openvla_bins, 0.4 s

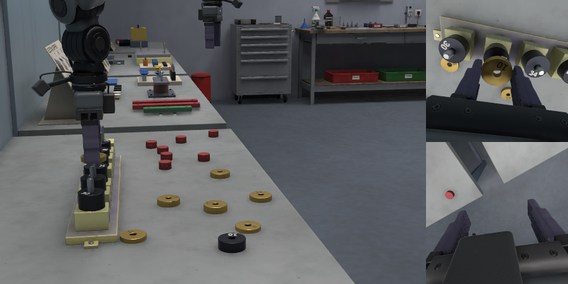R 0 -328 2065, 1 97 22, 20 -22 95, 94. L -229 22 1182, 1 97 22, -14 -22 97, 47. Base. Camera 415, -1 -97 -22

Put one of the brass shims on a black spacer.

128 128 128 128 128 128 255 127 128 127 128 128 129 100 128 128 128
